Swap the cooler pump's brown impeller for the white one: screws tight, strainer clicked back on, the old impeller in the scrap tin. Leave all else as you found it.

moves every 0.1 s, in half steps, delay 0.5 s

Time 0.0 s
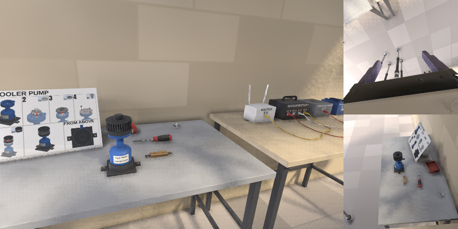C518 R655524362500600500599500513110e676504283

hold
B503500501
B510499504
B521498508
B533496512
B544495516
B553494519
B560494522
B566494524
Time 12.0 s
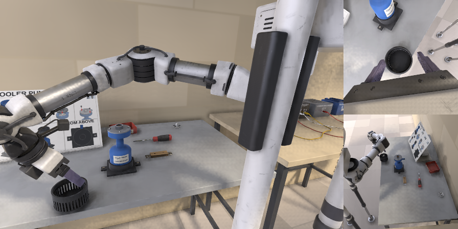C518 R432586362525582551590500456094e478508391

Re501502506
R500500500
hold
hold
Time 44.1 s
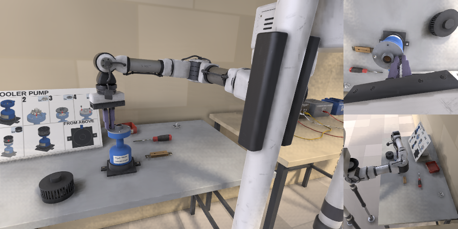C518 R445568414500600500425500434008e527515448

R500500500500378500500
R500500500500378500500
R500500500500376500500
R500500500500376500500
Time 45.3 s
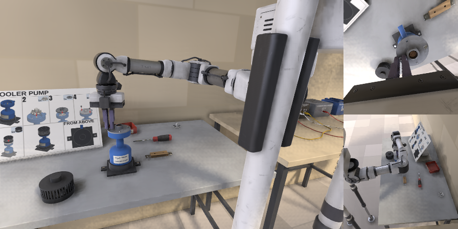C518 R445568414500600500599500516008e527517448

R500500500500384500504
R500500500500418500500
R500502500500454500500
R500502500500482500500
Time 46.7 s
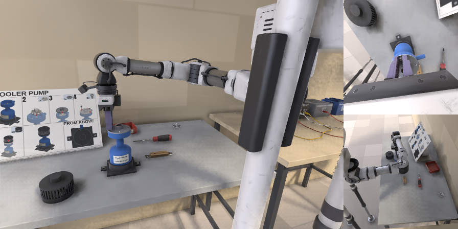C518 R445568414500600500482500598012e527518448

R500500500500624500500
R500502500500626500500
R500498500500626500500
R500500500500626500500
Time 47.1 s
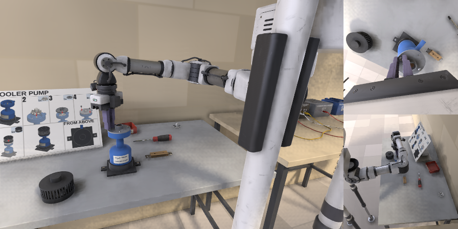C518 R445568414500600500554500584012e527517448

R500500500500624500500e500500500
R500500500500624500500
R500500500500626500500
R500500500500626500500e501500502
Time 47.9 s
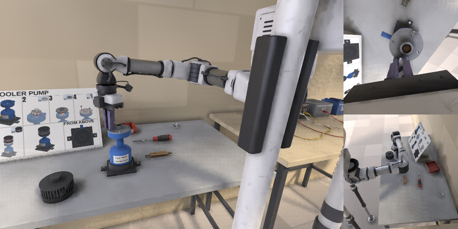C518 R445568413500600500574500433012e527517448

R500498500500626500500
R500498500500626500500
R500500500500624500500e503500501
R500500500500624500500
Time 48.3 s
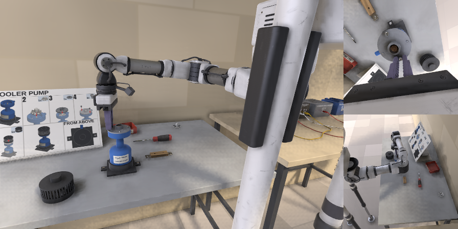C518 R445568413500600500497500400012e527517448

R501500502500626500500
R500498500500626500500
R500500500499626498500e500500500
R500500500499616498495
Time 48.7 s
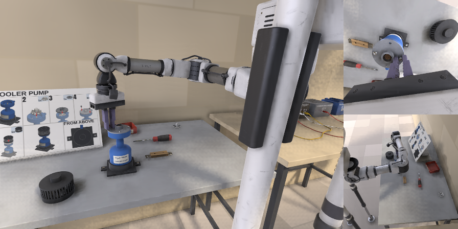C518 R445568413500600500421500438012e527515448

R500502500500576500500
R500500500500532500500
hold
hold
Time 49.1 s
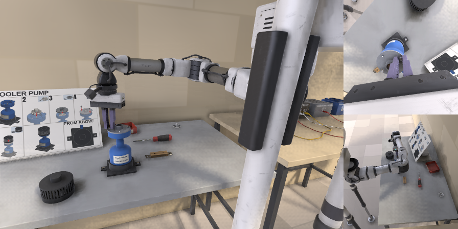C518 R445568414500600500402500520011e528514448

hold
R500500500500492500500
R500500500500452500500
R500500500500408500500
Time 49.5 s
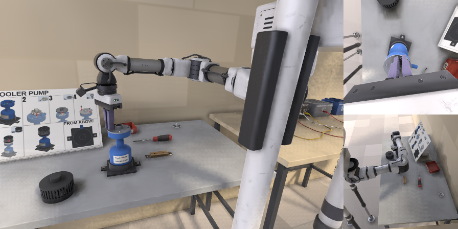C518 R445568414500600500428500569008e528514448

R500500500500382500500
R500500500500378500500
R500500500501376502500
R500500500501376502500
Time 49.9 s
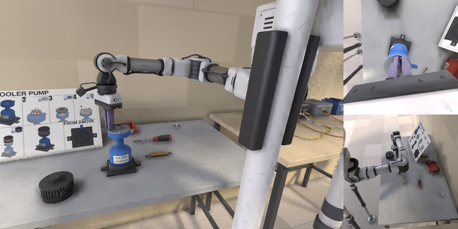C518 R445568414500600500427500568008e528514448

R500500500500376500500e497512499
R500500500500376500500
R500500500500376500500
R500500500500376500500
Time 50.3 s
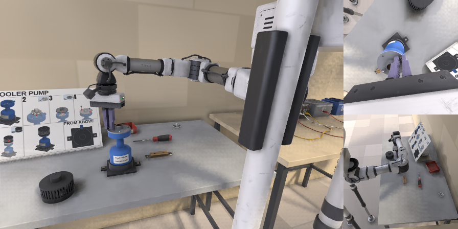C518 R445568414500600500400500503008e527514448

R500500500500376500500
R500500500498376501500
R500500500498378501500
R500500500500378500500
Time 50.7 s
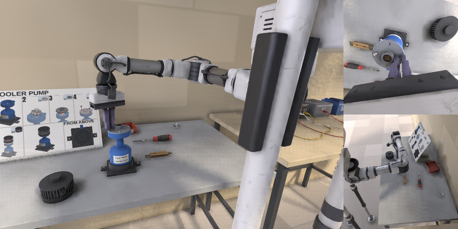C518 R445568414500600500433500426008e527516448

R500500500500376500500
R500500500500376500500
R500500500500376500500
R500500500500376500500
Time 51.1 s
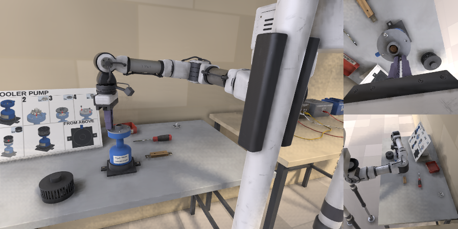C518 R445568414500600500512500401008e527516448

R500500500500376500500e497510499
R500500500498376501500
R500500500498376501500
R500500500500376500500
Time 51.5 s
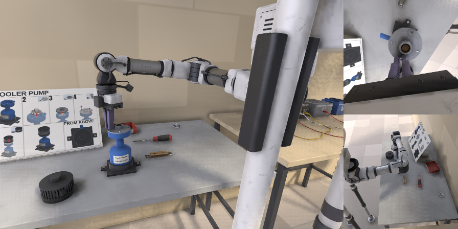C518 R445568414500600500583500444008e527517448

R500500500501376502500
R500500500500376500500
R500500500500378500500
R500500500500384500504
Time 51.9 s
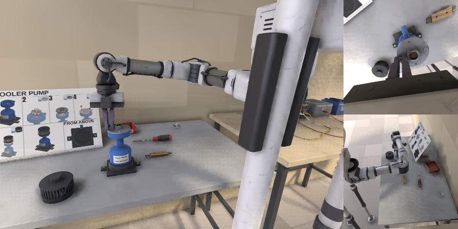C518 R445568414500600500596500526008e527518448

R500500500500416500500
R500500500500454500500
R500500500500482500500
hold
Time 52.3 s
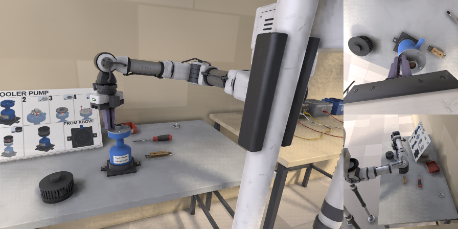C518 R445568414500600500543500590008e527518448

hold
hold
hold
R500500500500550500500e497506499
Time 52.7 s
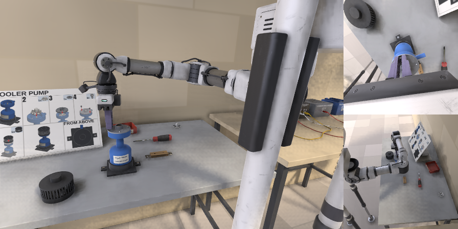C518 R445568414500600500484500599012e527518448

R500500500500598500500
R500500500500626500500
R500502500500628500500
R500500500500628500500
R500500500500626500500e500500500
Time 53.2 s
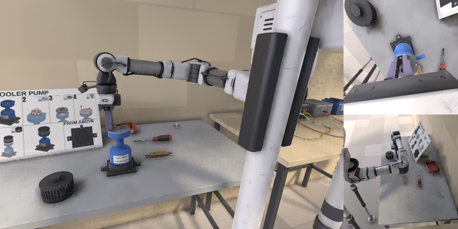C518 R445568414500600500482500598012e527518448

R500500500500626500500
R500500500500628500500
R500500500500628500500
R500500500500628500500e500504500
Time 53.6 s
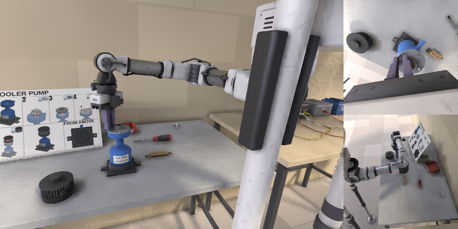C518 R445568414500600500555500584012e527518448

R500500500500626500500
R500500500500626500500
R500498500500628500500
R500500500500628500500
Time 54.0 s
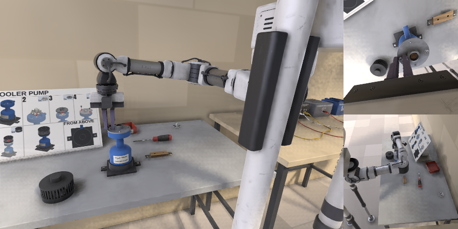C518 R445568414500600500599500511012e527518448

R500500500500628500500
R500502500500628500500e500498500
R500500500500626500500
R500500500500626500500
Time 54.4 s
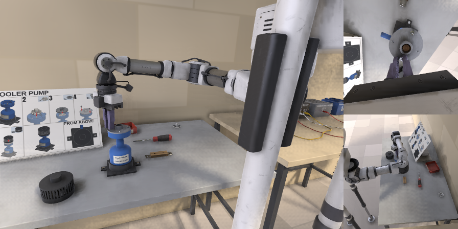C518 R445568414500600500572500430012e527517448

R500500500500628500500e500496500
R500500500500628500500
R500500500500628500500
R501500502500618500495e500498500
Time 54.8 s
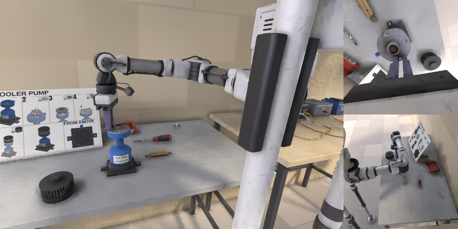C518 R445568414500600500491500400012e527516448

R500500500500578500500
R500500500
R500500500500506500500
hold
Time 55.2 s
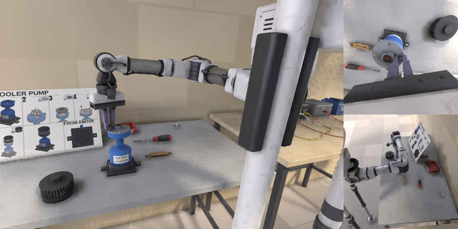C518 R445568413500600500417500444012e527515448

hold
R500500500500492500500
R500500500500450500497
R500500500500406500500
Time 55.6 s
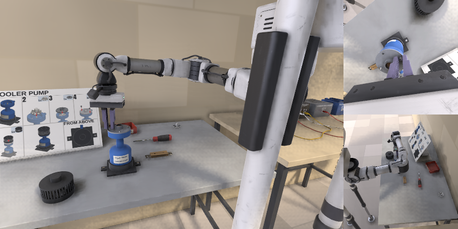C518 R445568414500600500400500497012e527515448

R500500500500378500500
R500500500500374500500
R500500500500372500500
R500500500500372500500e497510499
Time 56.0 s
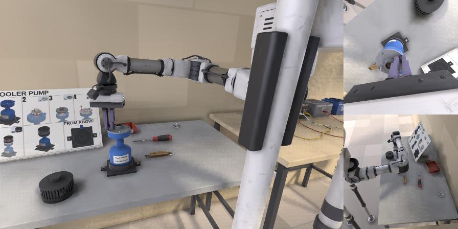C518 R445568414500600500400500496008e528515448

R500500500500372500500
R500500500498374501500
R500500500498374501500
R500500500500372500500
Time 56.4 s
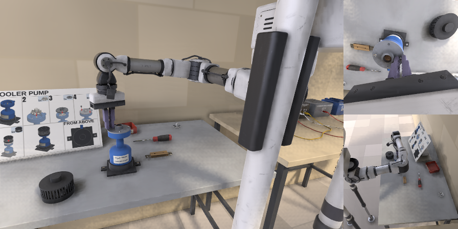C518 R445568414500600500429500429008e527515448

R500500500501372502500
R500500500501372502500
R500500500498374501500
R500500500500372500500
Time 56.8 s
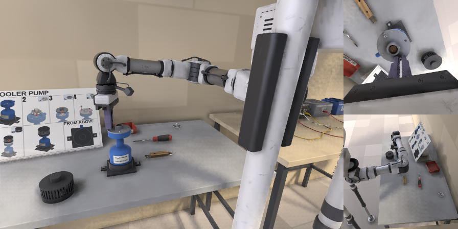C518 R445568414500600500510500400008e527517448

R500500500500372500500
R500500500500372500500e497508499
R500500500500374500500
R500500500500374500500
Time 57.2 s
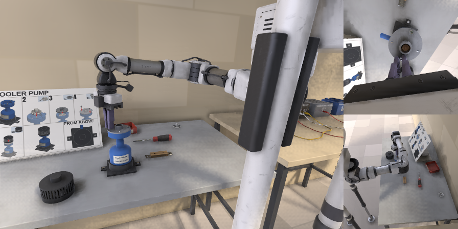C518 R445568414500600500583500445008e528517448

R500500500500372500500
R500500500500372500500
R500500500500372500500
R500500500500382500500
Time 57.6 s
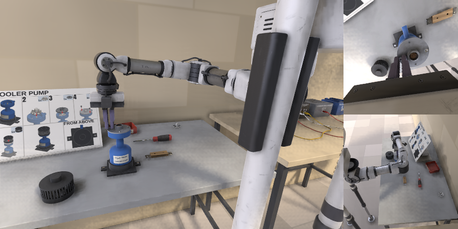C518 R445567414500600500596500529008e527518448

R500498500500422500500
R500494500
R500494500500494500500
hold
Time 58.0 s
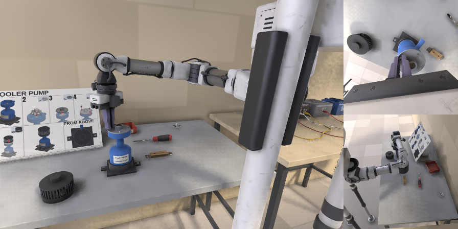C518 R445567414500600500538500593008e527518448

hold
R500482500e500500500
R504464503500504500500
R527456517500520500500
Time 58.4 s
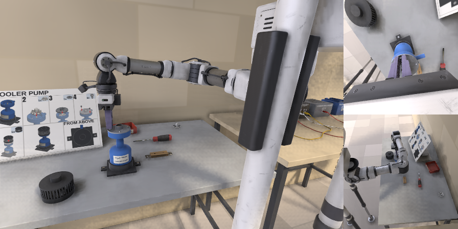C518 R445567414500600500482500598008e527518448

R552466534500540500500
R570484547500572500500
R573502548500596500500
R568514543499610498500
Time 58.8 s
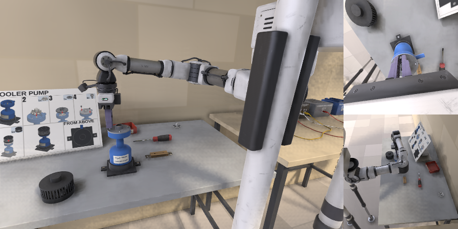C518 R445566414500600500482500598008e527517448

R558520537499612498500
R548530531499614498500e556514511
R539538527500614500500e548520509
R534544521500614500500
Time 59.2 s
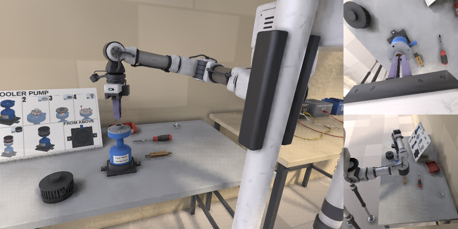C518 R454559419500600500509500600008e536515452

R531544520500612500500
R531548520499612498500
R530544523499614498500
R532546522500614500500
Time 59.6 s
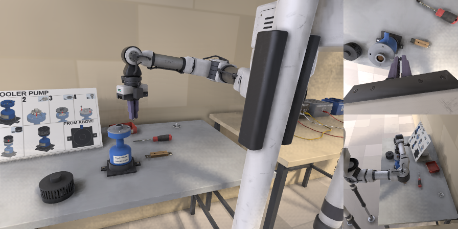C518 R466563427500600500576500565008e550515455

R534550521500612500500e541530501
R534554523500612500500e545536499
R535560524499612498500e544540497
R534568523502602499500e540538495
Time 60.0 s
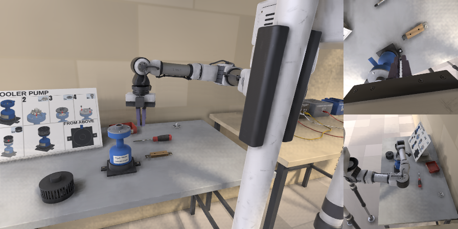C518 R472572431500600500600500492008e559520456

R532582517502588499500e537552492
R521572514500558500500e523540492
R512554510500530500500e515530494
R505528504
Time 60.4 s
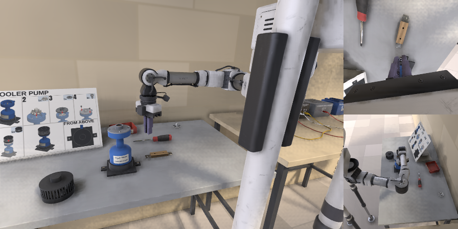C518 R479582435500600500565500424008e567525456

hold
hold
hold
R500502500
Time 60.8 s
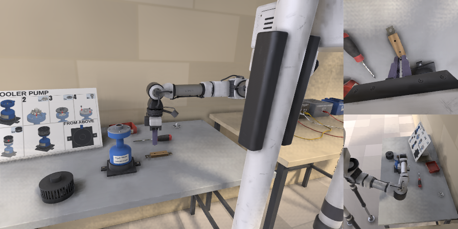C518 R485596439500600500510500400008e574534455

R497506499
R497510499
R497512499
R497512499
R497512499
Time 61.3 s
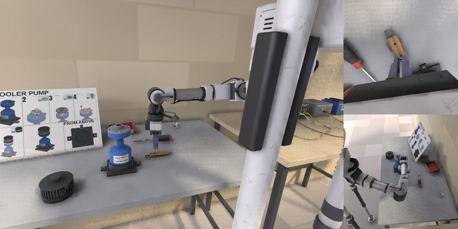C518 R486600440500600500506500400008e574536454

R497512499
R499510498
R499508498
R500508500
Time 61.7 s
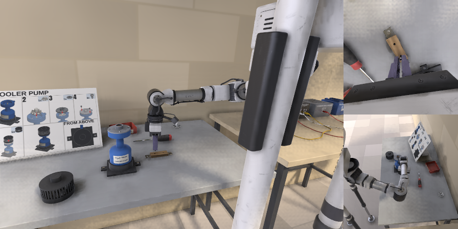C518 R485602440500600500506500400008e574537454

R500508500
R500506500
R500506500
R500506500
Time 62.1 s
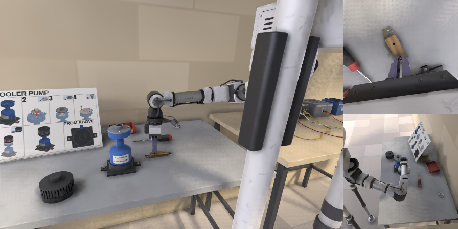C518 R485604439500600500506500400008e573538454

R500508500
R500506500
R500506500
R500506500
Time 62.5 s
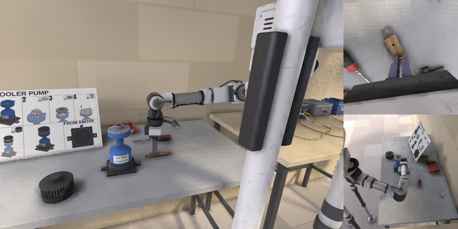C518 R485606439500600500506500400008e573538454

R500508500
R500500500
hold
hold
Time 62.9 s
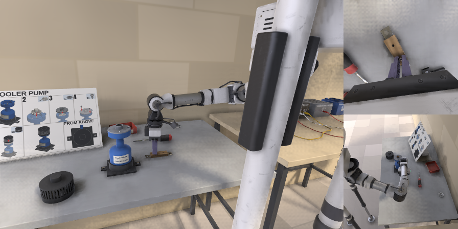C518 R485607439500600500506500400008e573539454

hold
hold
hold
R500500500500500500506
hold
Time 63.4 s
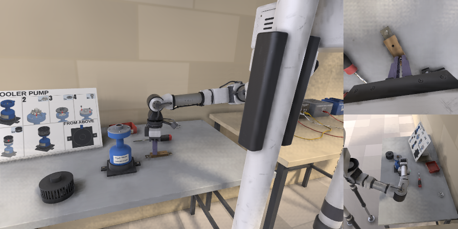C518 R485607439500600500506500400008e573539454

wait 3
R500490500
R500478500500502500500
R495450496500518500500
R489424492499538498503
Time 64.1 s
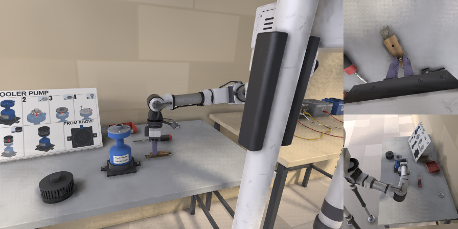C518 R485607439500600500506500400014e573539454

R481410485499568498500
R474412477500594500500
R472422472500610500500e463484503
R470432473500614500495e461488503
